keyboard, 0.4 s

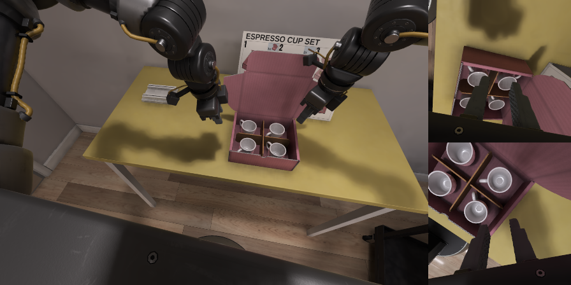R 269 392 371, -6 99 13, 76 -4 65, 28. L 13 394 376, 26 94 22, 4 -24 97, 29. Base. Camera 584, 0 82 57, 100 0 0

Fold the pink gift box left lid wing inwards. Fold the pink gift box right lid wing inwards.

R> d41 r64 w45 k3 q20 l2 L> a2 r8 w27 k12 q26 l10
